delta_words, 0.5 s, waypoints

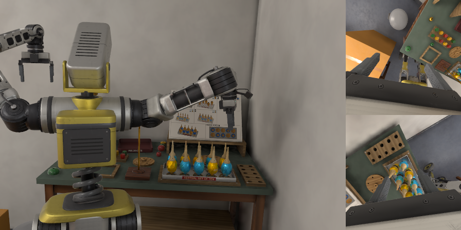R 268 285 1203, 14 99 -4, -29 0 -96, 66. L -609 124 1286, 0 100 0, 97 0 25, 110. Base. Camera 547, 1 20 98, 100 -4 0

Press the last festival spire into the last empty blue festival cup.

R right 6 up 11 near 17 tipaway 0 open 14 L right 0 B500500500
